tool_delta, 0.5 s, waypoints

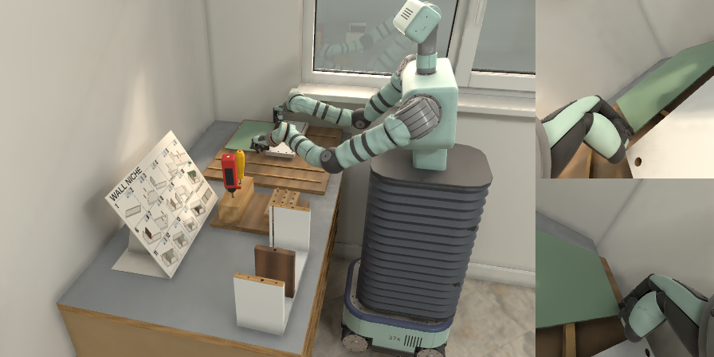R 21 880 1933, -23 96 14, -46 -24 86, 0, tips 18 37 67, 13 46 106, 5 37 63. L -58 880 1644, -17 93 32, 90 28 -32, 0, tips 18 -37 67, 14 -40 105, 5 -37 63. Base. Camera 912, -1 52 85, 100 2 0

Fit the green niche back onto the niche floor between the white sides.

R506496496500501500500t500500500i502490497m500500500 L501499497500500500500t500500500i500500500m500501501 B500500500
